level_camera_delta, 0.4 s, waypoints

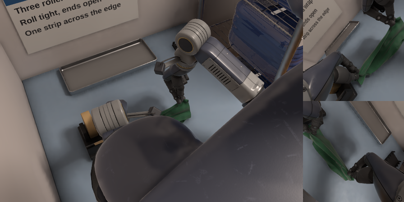R 65 714 577, 28 90 -34, -58 44 69, 0, tips 14 50 122, 24 46 124, 4 51 127, -10 43 56, -22 42 51. L -108 740 494, 0 100 -1, 13 0 -99, 0, tips 15 -37 126, 24 -48 125, 8 -49 127, -10 -43 56, -22 -42 51. Base. Camera 1643, -3 78 62, 100 3 0

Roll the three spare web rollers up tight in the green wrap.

R503519492500501500500t503516493i496492497m502489493r500500500l500500500 L504505492501499500500t503469488i497509496m497513493r500500500l500500500 B500500500
